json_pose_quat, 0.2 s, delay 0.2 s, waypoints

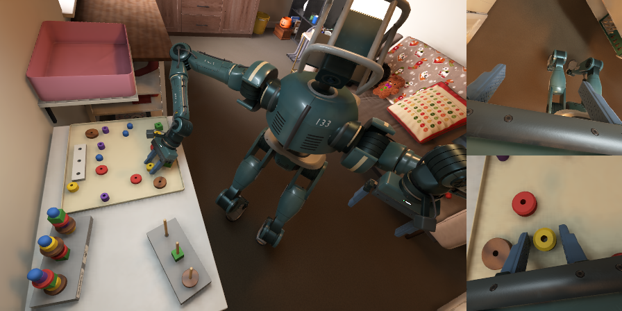R 432 -392 25, 60 -23 -77, -36 -93 0, 44. L 300 292 320, 0 0 -100, 0 -100 0, 110. Base. Camera 753 79 778, -60 -26 -76, -57 80 17
{"right": {"position": [0.432, -0.392, 0.025], "rotation": [0.061, 0.925, -0.170, 0.335], "gripper": 0.044}, "left": {"position": [0.300, 0.292, 0.320], "rotation": [0.000, 1.000, 0.000, 0.000], "gripper": 0.110}, "base": [0.000, 0.000, 0.000]}

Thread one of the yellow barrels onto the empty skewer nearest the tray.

{"right": {"position": [0.432, -0.392, 0.019]}}
